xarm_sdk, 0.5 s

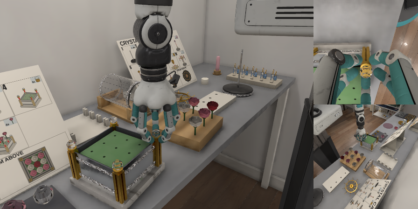R 328 230 115, 0 0 -100, -43 90 0, 29, tips 0 -23 146, 22 -7 145, 13 18 145, -13 18 145, -21 -7 146. Base. Camera 109 699 431, 38 -83 -41, -91 -40 -3
arm.set_servo_cartesian([327.9, 229.8, 114.6, -179.8, 0.0, -154.5])
arm.set_gripper_position(157)
arm.move_thumb(0.0, -23.0, 145.7)
arm.move_index(22.0, -7.1, 145.2)
arm.move_middle(13.5, 18.5, 145.2)
arm.move_ring(-13.0, 17.9, 145.3)
arm.move_little(-21.4, -6.6, 145.5)
base.move(0.0, 0.0, 0.0)

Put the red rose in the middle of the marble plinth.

arm.set_servo_cartesian([327.7, 229.9, 156.1, -179.9, 0.0, -154.5])
arm.set_gripper_position(184)
arm.move_thumb(0.0, -25.0, 146.7)
arm.move_index(23.9, -8.0, 146.0)
arm.move_middle(14.6, 20.9, 146.1)
arm.move_ring(-15.3, 21.0, 146.2)
arm.move_little(-24.4, -7.6, 146.5)
base.move(-0.2, 0.1, 0.0)
